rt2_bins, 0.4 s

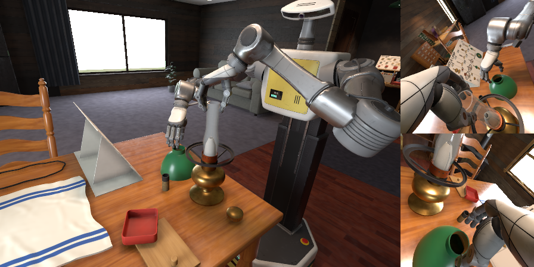R 544 -218 907, 0 0 -100, 79 61 0, 71, tips 11 7 134, 25 95 136, 6 95 135, -11 96 131. L 542 -9 1117, 0 1 -100, -56 83 1, 36, tips 14 -26 134, 26 -77 135, 7 -78 135, -11 -73 132. Base. Camera 1005 504 1317, -57 -72 -40, -79 61 5

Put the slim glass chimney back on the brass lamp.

0 128 128 128 128 128 128 80 128 128 128 128 127 128 128 127 128 128 126 128 128 128 127 128 128 128 204 128 132 130 129 125 129 128 127 128 128 128 128 128 128 128
